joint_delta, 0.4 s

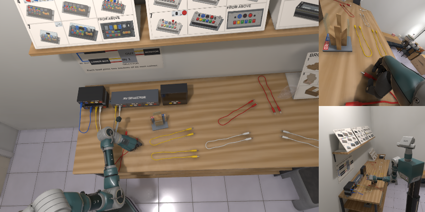R joints -10 17 32 96 -20 -108 125, 223 -533 10, 8 -22 -97, -92 -39 2, 11, tips 17 28 107, 17 65 107, 6 44 74, -10 41 66, -21 39 60. Torso joints 852. Base. Camera -218 -510 1276, 37 -20 -91, -65 -76 -10

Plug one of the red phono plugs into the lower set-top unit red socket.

R502498500485498517506501t500500500i499500500m500500500r500500499l500500499
